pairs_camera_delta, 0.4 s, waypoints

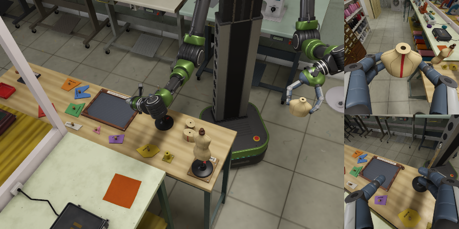R -144 -75 1450, -5 -22 97, 100 -5 4, 70, tips 0 -44 145, 12 43 146, -12 43 146. L 479 -34 1157, -41 91 -5, -86 -36 37, 67, tips 0 42 145, 12 -44 147, -12 -41 146. Base. Camera 1338, -8 -63 -78

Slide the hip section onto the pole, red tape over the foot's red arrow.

R: position x=+4 y=+35 z=+44 grip=-1 thumb thumb_x=+0 thumb_y=+0 thumb_z=+0 index index_x=+0 index_y=+0 index_z=+0 middle middle_x=+0 middle_y=+0 middle_z=+0 | L: position x=+3 y=+34 z=+43 grip=-14 thumb thumb_x=+0 thumb_y=-18 thumb_z=-3 index index_x=+0 index_y=+15 index_z=-1 middle middle_x=+0 middle_y=+15 middle_z=-2 | base forward=+0 left=+0 turn_left=+0.0
